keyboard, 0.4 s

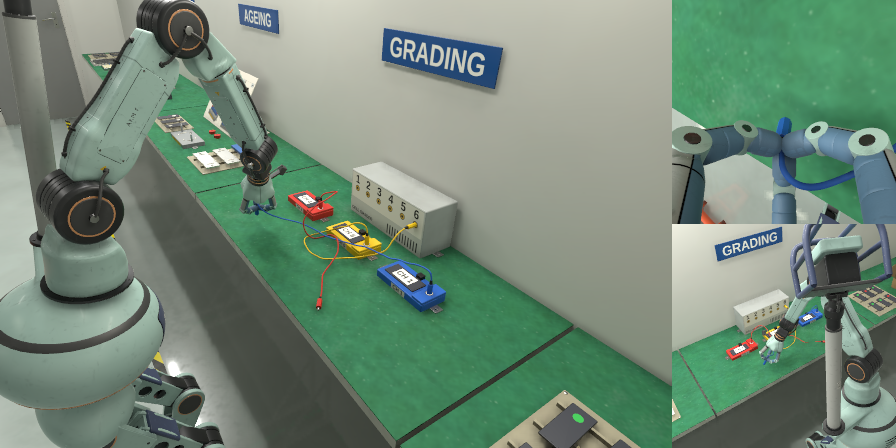R -223 609 1128, -16 87 47, 27 50 -82, 1, tips 0 -10 132, 6 3 133, -7 5 132. Base. Camera 686, 1 50 86, 100 -2 0

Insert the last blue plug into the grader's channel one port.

> f11 q9 x1 index 1 1 1 middle -1 0 2
